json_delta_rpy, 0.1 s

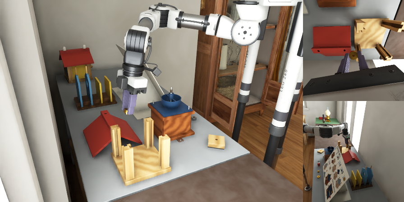R 714 223 932, 16 6 -99, -53 85 -4, 24. Base. Camera 690 932 1288, -7 -90 -42, -100 8 0

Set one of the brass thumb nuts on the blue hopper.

{"arm": {"position": {"x": -16.0, "y": -25.0, "z": 0.2}, "rotation": {"roll": -1.9, "pitch": 2.2, "yaw": 3.0}, "grip": 0.00}}
